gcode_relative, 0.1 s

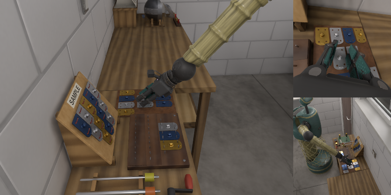R 877 -333 39, 68 20 -71, 28 -96 0, 35. Base. Camera 405 281 571, 49 -66 -57, -81 -58 -2

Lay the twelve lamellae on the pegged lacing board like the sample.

G91 G1 X-0.6 Y-0.3 Z0.0 A0.0 B0.0 C0.2 S0.0
